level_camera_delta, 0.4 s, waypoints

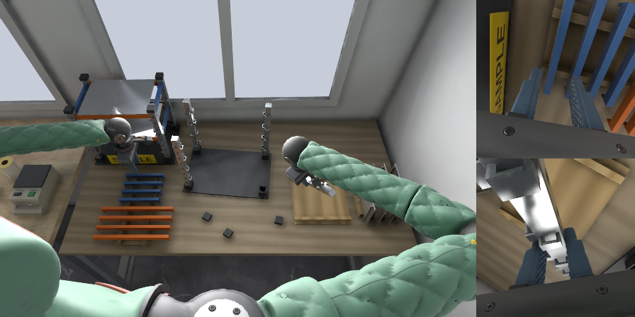R 219 943 591, 32 94 10, -74 31 -59, 22. L -433 997 704, 0 100 0, -1 0 -100, 32. Base. Camera 1107, -2 81 59, 100 3 0

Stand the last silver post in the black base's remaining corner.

R431460504467470471479 L500500500 B500500500
